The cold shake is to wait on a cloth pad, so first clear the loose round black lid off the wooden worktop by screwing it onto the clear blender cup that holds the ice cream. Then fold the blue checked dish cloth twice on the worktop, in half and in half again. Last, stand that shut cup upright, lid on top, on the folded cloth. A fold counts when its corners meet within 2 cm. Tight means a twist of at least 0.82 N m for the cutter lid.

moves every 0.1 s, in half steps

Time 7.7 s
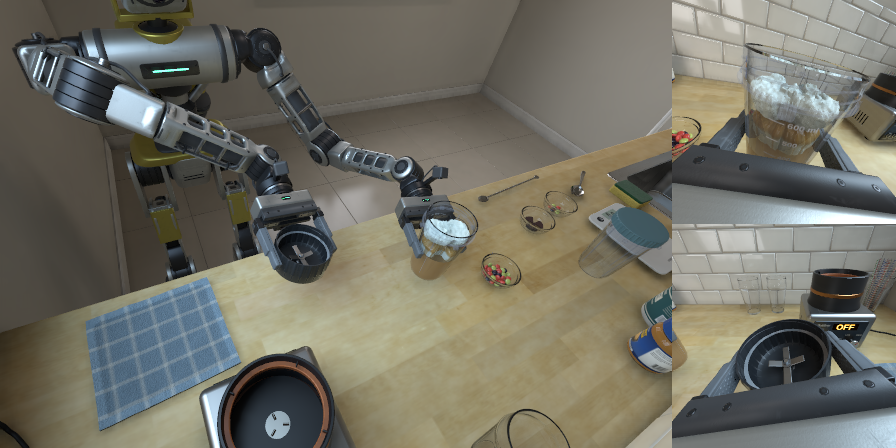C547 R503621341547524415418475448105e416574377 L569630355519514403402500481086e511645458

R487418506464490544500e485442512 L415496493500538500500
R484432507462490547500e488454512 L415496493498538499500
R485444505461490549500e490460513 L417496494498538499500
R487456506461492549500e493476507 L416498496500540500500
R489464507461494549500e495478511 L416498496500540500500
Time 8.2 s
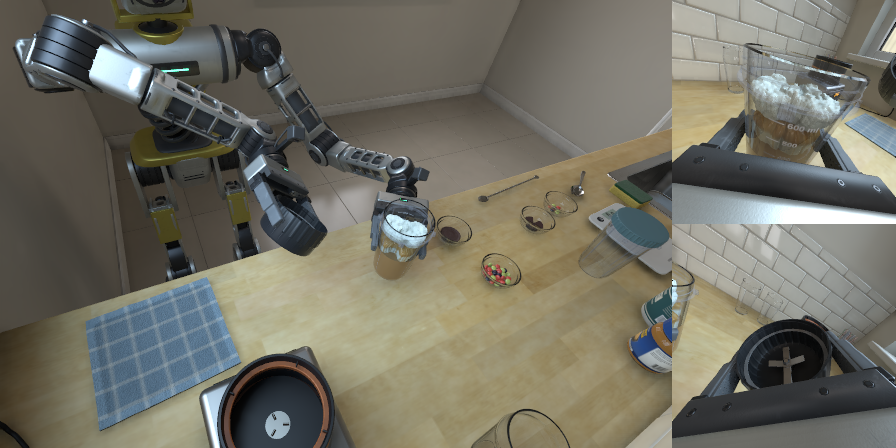C547 R500605343546514412445426460105e413562380 L546630354483514403402500517086e511646459

R487466506461494549500e496480510 L416498496500538500500
R487468506460496550500e496482510 L416498496500538500500
R487472506461498549500e499488506 L415498497500538500500
R489476507463500550500e499488509 L417500498500538500500
R487478506461502551500e499490506 L418500499500538500500
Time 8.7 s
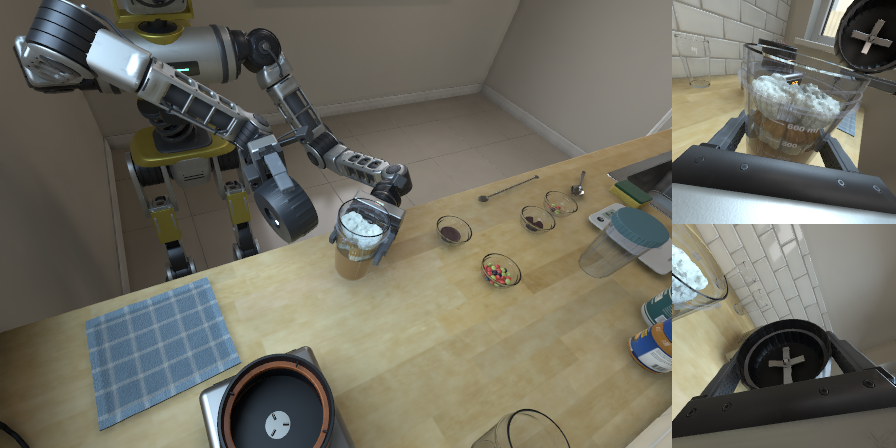C547 R496598344544503410489401491105e412557382 L523630353450514415414500551086e510646455

R486478508461502551500e500490507 L418500499500538500500
R487478506463502550500e499490506 L418500499499538502500
R487482506463504550500e502492508 L417502501499538502500
R487484506463506553500e503496507 L425502501500536500500
R488484509463508553500e501496505 L432502500498532499500
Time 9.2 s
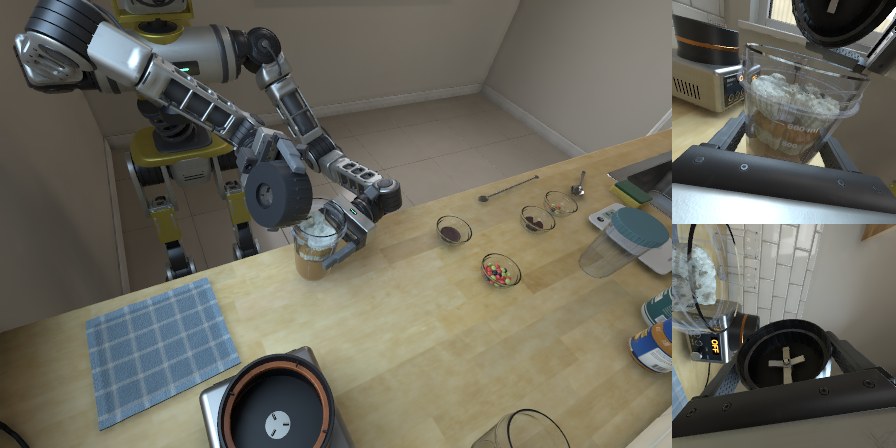C547 R493593346542492410537410525105e412555384 L502631352423514437437500577086e508643447

R486484508464510551500e502500501 L442502502500526500500
R487488506464510551500e504498505 L451502503500522500500
R487492506464512551500e504500505 L457502502500520500500
R488494509464512551500e506500509 L457504502500520500500
R486502508466514552500e507504504 L457506502500520500500
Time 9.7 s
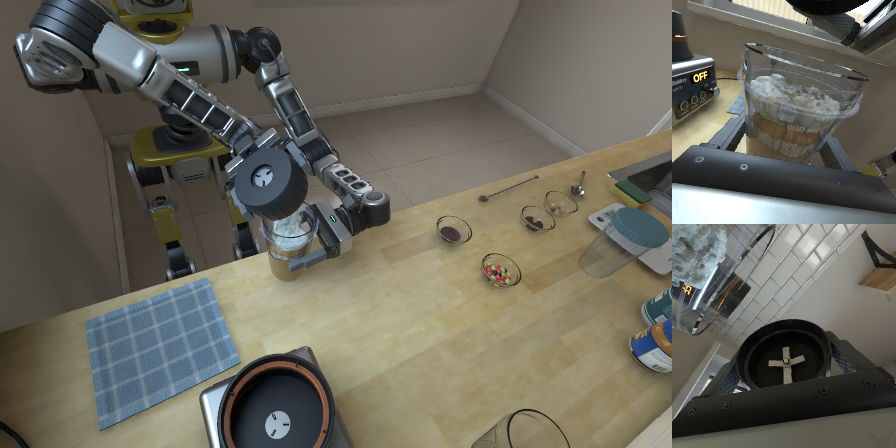C547 R489591348539481410575450544105e413555386 L488633353412514455454500589086e505641441

R486508508467514550500e512506507 L458508500500520500500
R486526508469514547500e515520502 L461512499500518500500
R486540508473514540500e519530500 L464516501500514500500
R489556507481512531500e519546488 L468516502499512502500
R491562506486508522500e518552485 L476514502499510502500
